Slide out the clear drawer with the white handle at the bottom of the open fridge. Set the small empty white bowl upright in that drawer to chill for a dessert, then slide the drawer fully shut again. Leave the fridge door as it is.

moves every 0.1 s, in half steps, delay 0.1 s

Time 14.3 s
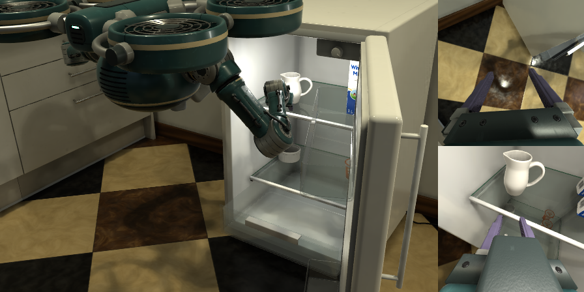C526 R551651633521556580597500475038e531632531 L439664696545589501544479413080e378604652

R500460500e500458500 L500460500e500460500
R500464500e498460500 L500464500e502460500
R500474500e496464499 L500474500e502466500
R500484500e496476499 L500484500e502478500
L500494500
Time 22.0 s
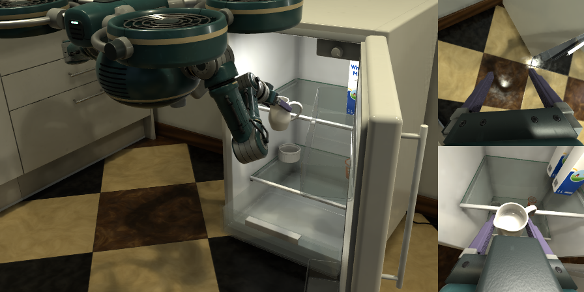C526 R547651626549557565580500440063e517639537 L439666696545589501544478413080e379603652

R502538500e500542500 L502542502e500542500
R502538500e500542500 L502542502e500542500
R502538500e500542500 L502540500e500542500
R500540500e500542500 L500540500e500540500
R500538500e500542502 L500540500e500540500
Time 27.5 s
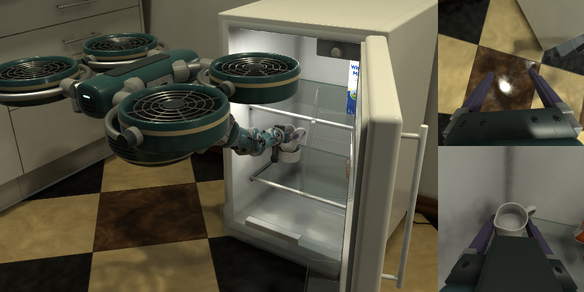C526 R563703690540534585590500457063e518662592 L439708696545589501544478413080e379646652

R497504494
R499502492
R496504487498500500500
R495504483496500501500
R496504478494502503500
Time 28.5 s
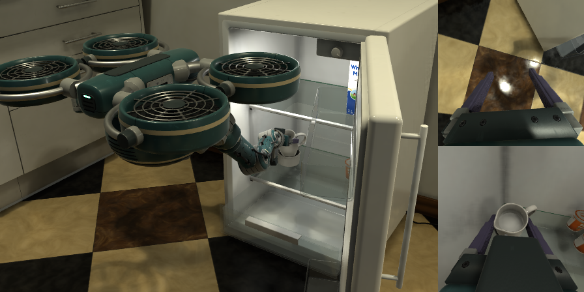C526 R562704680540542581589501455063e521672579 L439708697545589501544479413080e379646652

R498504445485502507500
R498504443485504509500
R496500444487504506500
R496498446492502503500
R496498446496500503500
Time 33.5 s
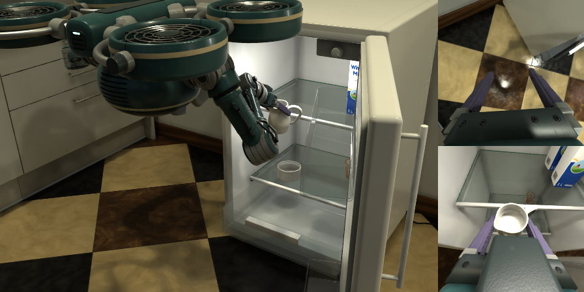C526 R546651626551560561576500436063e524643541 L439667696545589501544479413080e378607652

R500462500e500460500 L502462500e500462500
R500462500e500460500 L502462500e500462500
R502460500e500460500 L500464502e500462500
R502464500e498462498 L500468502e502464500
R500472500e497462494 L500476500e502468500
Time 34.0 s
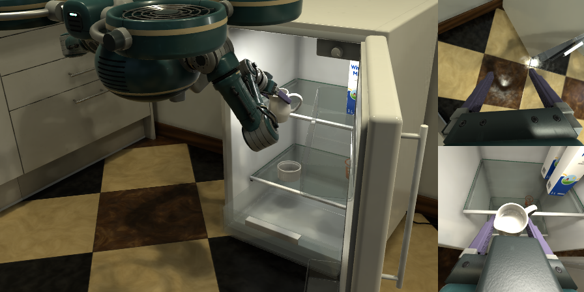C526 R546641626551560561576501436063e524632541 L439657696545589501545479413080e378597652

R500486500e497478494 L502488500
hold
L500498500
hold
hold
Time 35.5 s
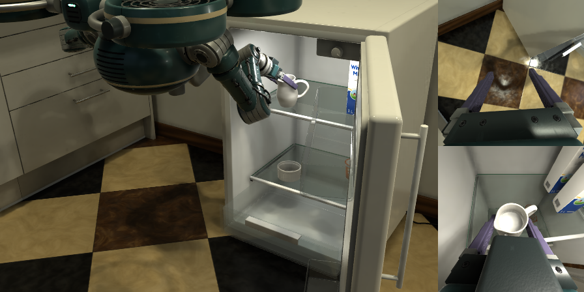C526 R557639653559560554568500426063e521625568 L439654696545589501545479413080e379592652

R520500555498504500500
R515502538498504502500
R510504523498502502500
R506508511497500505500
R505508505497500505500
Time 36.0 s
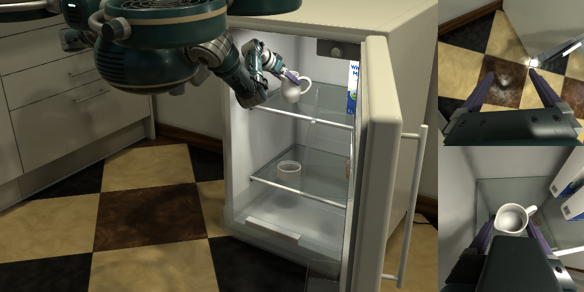C526 R561640664559563550565500424063e520618581 L439654696545589501545479413080e379592652

R505504503498500502500
hold
R500502500500500500500
hold
R500502498498500502518
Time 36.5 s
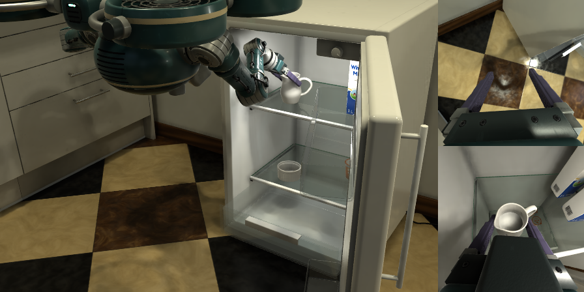C526 R561641665558565550565500424063e521617582 L439654697545589501544479413080e379592652

hold
hold
R498502498
hold
hold
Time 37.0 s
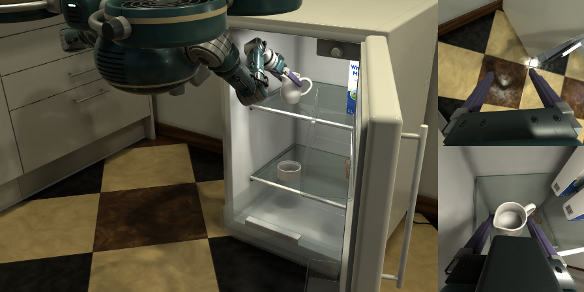C526 R561641665557566549565500424077e521617582 L439654696545589501544478413080e379592652

R498500498
R486500488
R471502475
R461506462e494524468
R456508457
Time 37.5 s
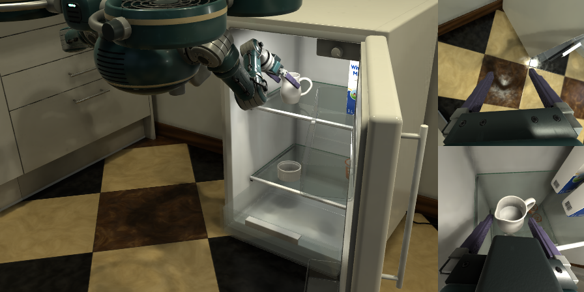C526 R557641661557566549565500424080e520619580 L439654696545589501544479413080e379592652

R457514453498494500500
R458522449498486500500
R459530440496480503500
R460536434495476505500
R465534441495476505500
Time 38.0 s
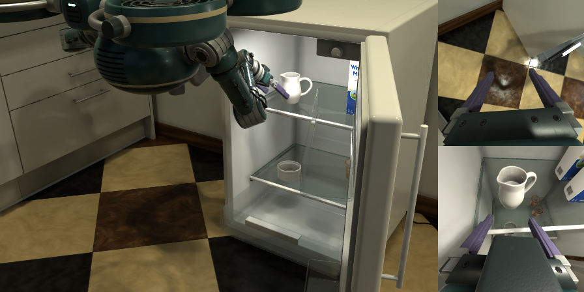C526 R545647647551567554573500432080e518627566 L439654696545589501544478413080e379592652

R474526456494482503500
R486514476496490503500
hold
hold
hold
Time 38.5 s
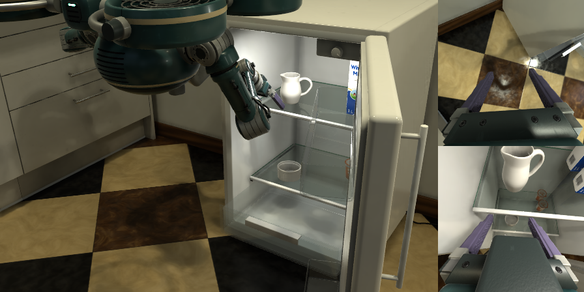C526 R541651639543570558580500441080e520629553 L439654696545589501544478413080e379592652

hold
R500506500e506504499 L500506500e500506500
R500516500e506514499 L500516500e500516500
R500526500e502526498 L502526500e500528500
R500534500e500536498 L500534500e500536500
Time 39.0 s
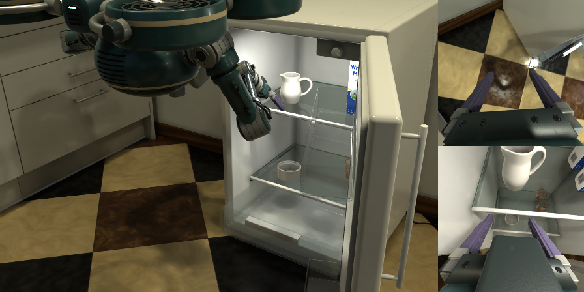C526 R541654639543570558580500440080e520630553 L439656696545589501544479413080e379594652

R500544500e500542498 L500544500e500542500
R500552500e497544496 L500552500e502546500
R500550500e497542494 L500550500e502544500
R500542500e500540498 L500542500e500540500
R500538500e502540498 L500538500e500540500
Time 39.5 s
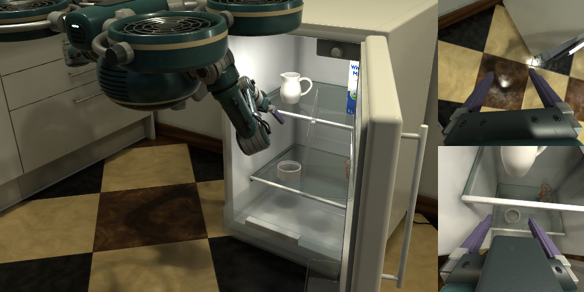C526 R541666639543570558580500440080e520641552 L439669696545589501544479413080e379605652

R500540500e502540498 L500540500e500540500
R500540500e500542498 L500540500e500540500
R502540500e500542498 L500540500e500540500
R500538500e500542500 L500538500e500540500
R500542500e500542500 L500542500e500542500
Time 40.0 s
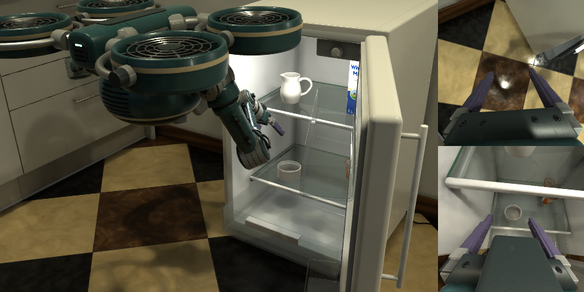C526 R541677639543570558580500440080e520652552 L439680696545589501544478413080e379616652

R500540500e502542500 L500540500e500540500
R500542500e502542500 L500542500e500542500
R500540500e500542500 L500540500e500542500
R500542500e500542498 L500542500e500542500
R500540500e500542498 L500540500e500542500
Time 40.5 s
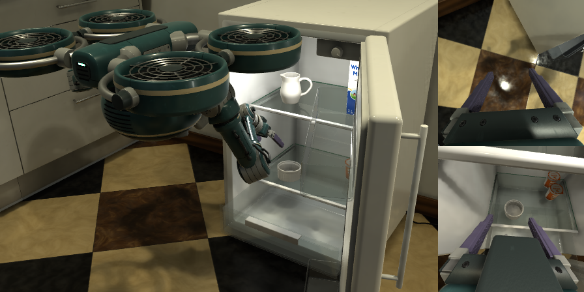C526 R541688639543570558580500440080e520663552 L439691696545589501544479413080e379627652

R500542500e500542498 L500540500e500542500
R500542500e500542500 L500542500e500540500
R500542500e500542500 L500542500e500540500
R500538500e500540500 L500540500e500540500
R500538500e500540500 L500538500e500540500
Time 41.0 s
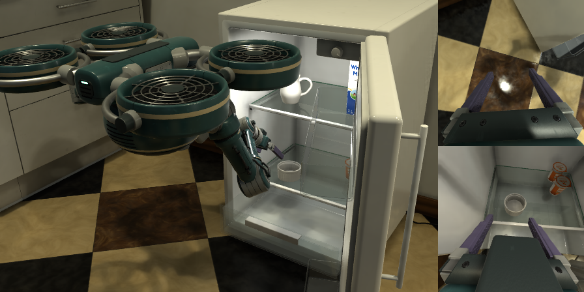C526 R541699639543570558580500440080e520674552 L439702696545589501544478413080e379638652

R500532500e502540502 L500532500e498536500
R500522500e503534504 L500522500e498530500
R500510500e502518502 L500510500
hold
hold
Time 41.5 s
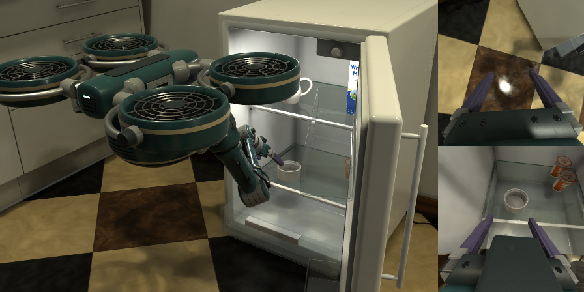C526 R541705639543570558580500440080e520683553 L439708696545589501544479413080e379646652

R507510519500500500460
R515520540500500500460
R522528557500500500460
R526530564
R526534564500500502466
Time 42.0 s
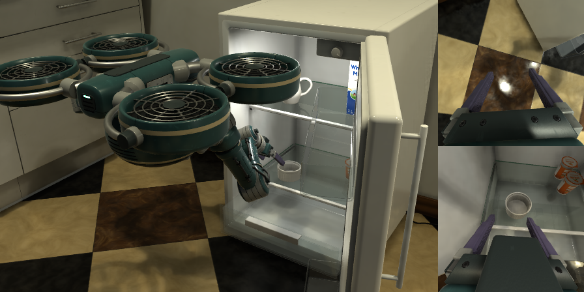C526 R544709648543570557580500440068e520682558 L439708696545589501545479413080e379646652

R525536559
R523536547500500500500
R521536537
R520540531
R519540527
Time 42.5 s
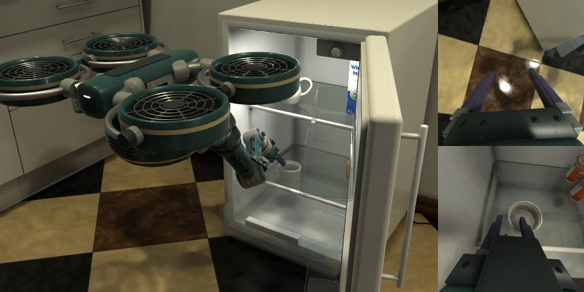C526 R551719661543570557580500440038e519678571 L439708696545589501545479413080e379646652

R519538525
R516534522
R509522515
hold
hold
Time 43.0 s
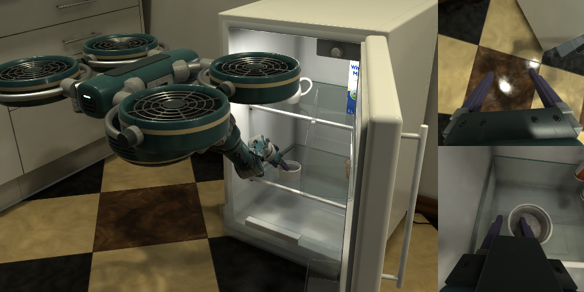C526 R555727667543570557580500440038e518675579 L439708696545589501544479413080e379646652

hold
hold
hold
R500500500500500500462
hold
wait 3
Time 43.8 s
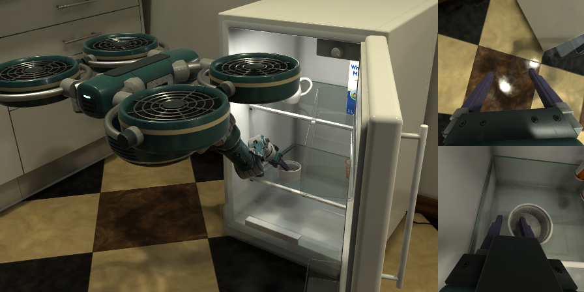C526 R554727666543570557580500440038e518675579 L439708696545589501544479413080e379646652

hold
hold
hold
hold
R500502500
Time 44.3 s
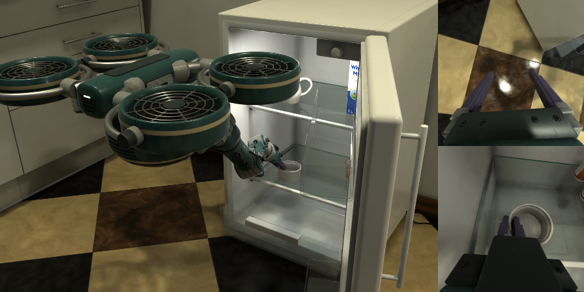C526 R555727666543570557580500440010e518675579 L439708696545589501544479413080e379646652

R502492498
R503474491
R509464482
R513466471 L500500500
R511476472
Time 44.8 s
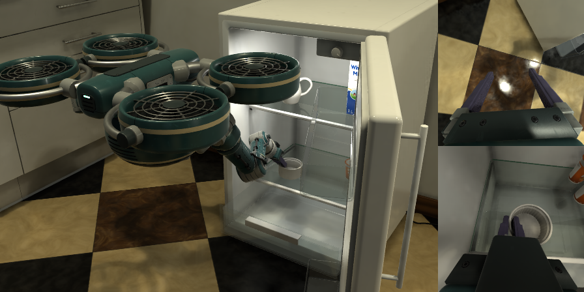C526 R555722663542570557580500440010e520676576 L439708696545589501544478413080e379646652

R505488485
hold
R500500502
hold
hold
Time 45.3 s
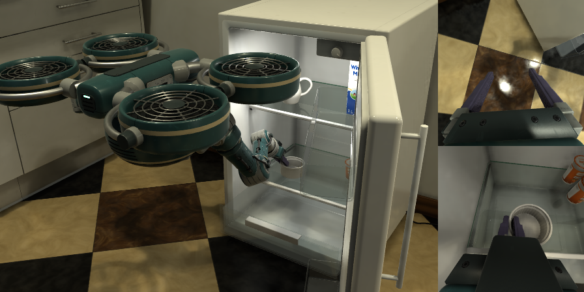C526 R556719661542570557580500440010e521677572 L439708696545589501544479413080e379646652

hold
R502500500
hold
hold
R510500478500510500500
R520500454500522500500
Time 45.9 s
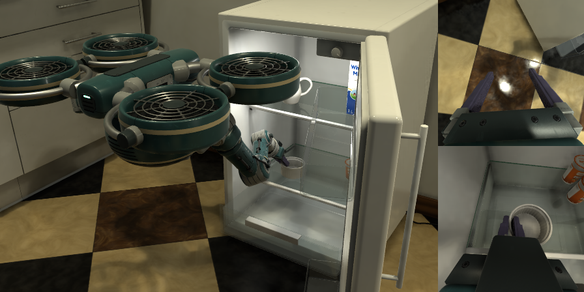C526 R557720661542570557580500440010e521677572 L439708696545589501544479413080e379646652

R527500434500532500500e498514468
R530500428498536498500
R531500425498538498500
R533500425500538500500
R533500423500538500500
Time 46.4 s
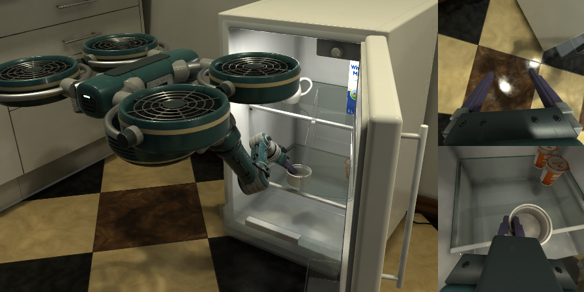C526 R563720644556571543561500421010e520680564 L439708696545589501544478413080e379646652

R531500421500538498500
R531500421500538498500
R529500424500538500500
R528506428500538500500
R525514437498538498500
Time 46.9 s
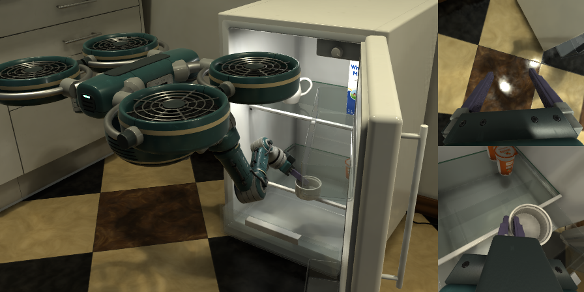C526 R571720623568570522530501405010e518683557 L439708696545589501544478413080e379646652

R519526446498532500500
R515540459500522500500
R511562470500512500500
R507582482
R503594491
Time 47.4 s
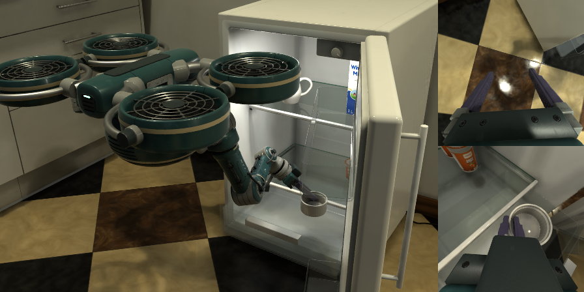C526 R576729610571570504506500400010e515685555 L439708696545589501544479413080e379646652

R498598498
R496586503
R499570504
R501552504
R500538502
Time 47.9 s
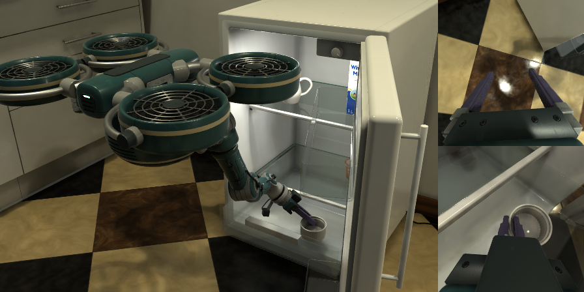C526 R576753609571570504505500400010e513684562 L439708696545589501545479413080e379646652

R500530500
R500526500
R500516500
hold
hold
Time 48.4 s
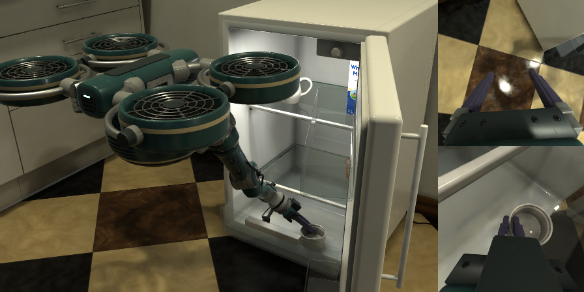C526 R577760609571570503506499400010e514680571 L439708696545589501544479413080e379646652

hold
R500502498502500500520
hold
hold
hold
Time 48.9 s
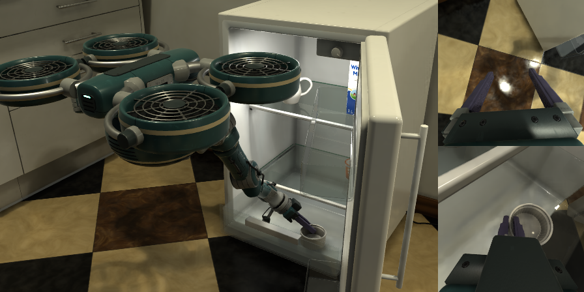C526 R577760609570571503506499400010e515680571 L439708696545589501544478413080e379646652

hold
hold
R500500500
hold
R498496502
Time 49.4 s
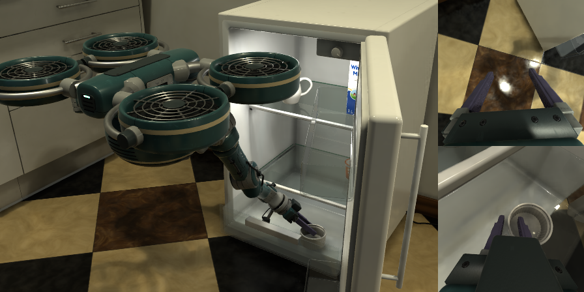C526 R577760609571571504506500400030e514680571 L439708696545589501544479413080e379646652

R492480501
R487462498
R483440495e491524437
R481424495e495518440
R481412497
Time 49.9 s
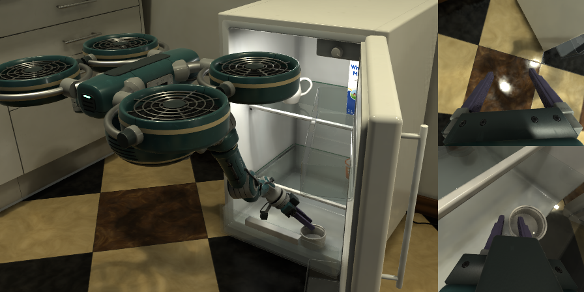C526 R574753609571571504506500400030e512684562 L439708696545589501544478413080e379646652

R485404497
R474412482500496498500
R458428461499490496500
R443458441499486496500
R435482430501484496500
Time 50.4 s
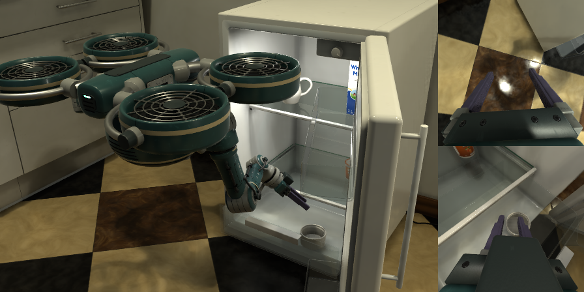C526 R567730605571570507510500400030e510687547 L439708697545589501544479413080e379646652

R430496427501482496500e475482393
R430500429501480496500
R432500429501480496500
R432500429501482496500
R432506429499482496500e483442414
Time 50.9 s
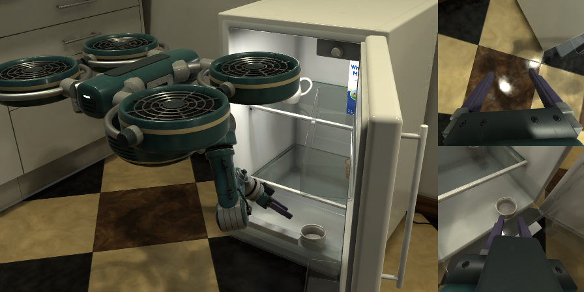C526 R549728586571568521527501404030e503681519 L439708696545589501544478413080e379646652

R433514431499480496500e491438424
R450538450501478496500
R473566474501480496500
R494568499499484496500
R504552513500490498500
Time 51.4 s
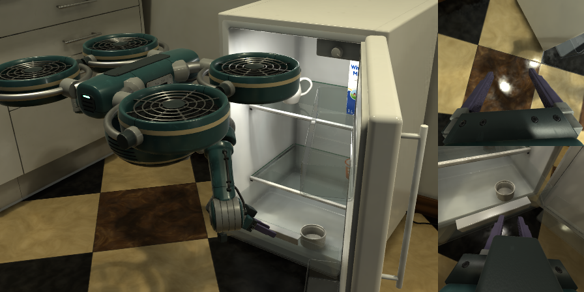C526 R535735572568565534545500410030e500669503 L439708696545589501544478413080e379646652

R508528513500494500500
R503510506
hold
R500500498
hold
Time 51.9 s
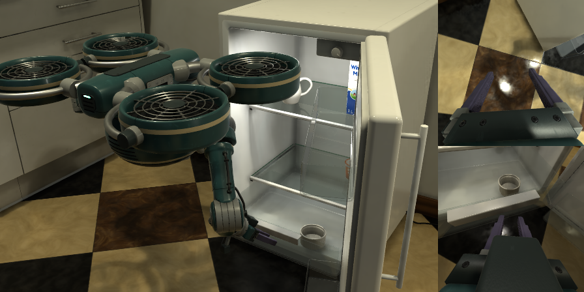C526 R535743574567564538549500413030e500672506 L439708696545589501544479413080e379646652

hold
hold
R498498500
R498498500
hold
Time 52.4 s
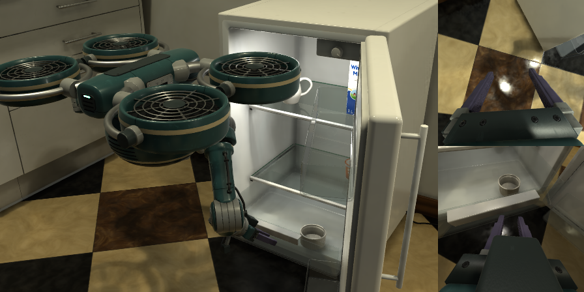C526 R535742574567564538549500413030e500672506 L439708696545589501544479413080e379646652

hold
R511500514
R521500529
R529500539
R537500548
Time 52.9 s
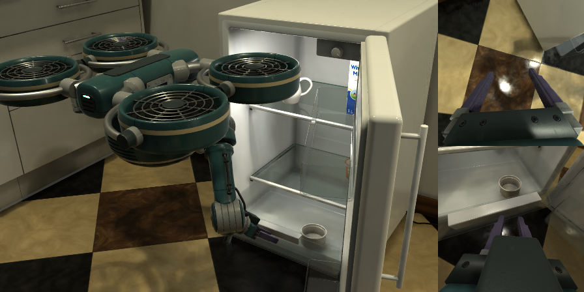C526 R537742577567564538549500413030e501673508 L439708696545589501544478413080e379646652

R550498566e528528542
R559498579e534530553
R561498582e531530559
R561498581e527526562
R558496577e528522564
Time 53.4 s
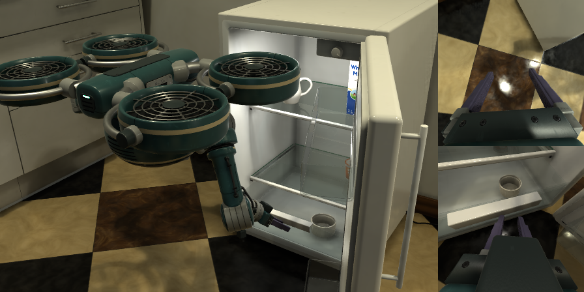C526 R550743594567565537549499413030e507680520 L439708696545589501545479413080e379646652

R556496575e526516564
R551496568e523512561
R548496563
R537496548
R529496537
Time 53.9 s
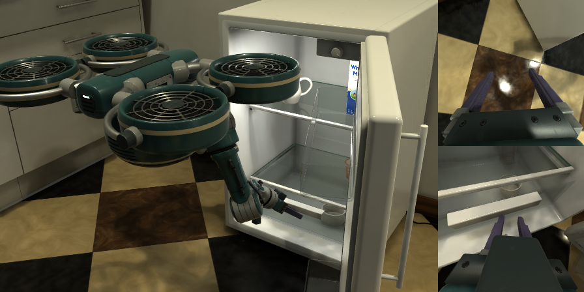C526 R563743611567565537549499413030e514684536 L438708696545589501545479413080e379646652

R521498529
R518498523
R508500513
hold
hold
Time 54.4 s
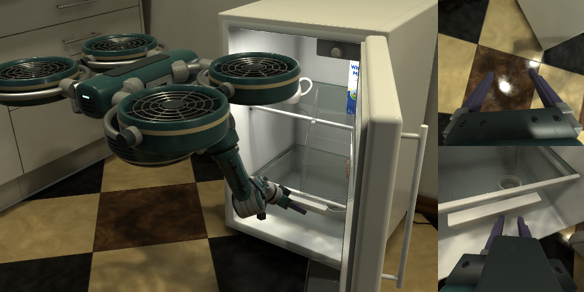C526 R566742615567564538549500413030e516685542 L438708695545589501545478413080e379646652

hold
R497494496502500500540
R484486480502500500540
R468480457500502500540
R456476437498502500540
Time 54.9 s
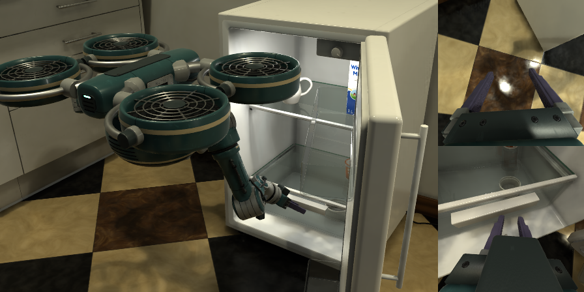C526 R564740613567564538549500413035e515685539 L439708697546589501544479413080e379646652

R451474430498500500540e490482431
R454472435e492478432
R465474449
R473480462
R484490478
